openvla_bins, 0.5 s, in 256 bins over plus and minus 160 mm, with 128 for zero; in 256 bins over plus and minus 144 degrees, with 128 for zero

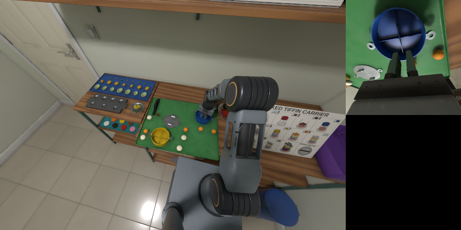R 218 2 805, 1 56 83, 86 42 -29, 16. Base. Head 14 55. Camera 744, 0 -57 -82

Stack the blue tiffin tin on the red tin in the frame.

127 143 158 128 128 128 43 128 128 128 128 128
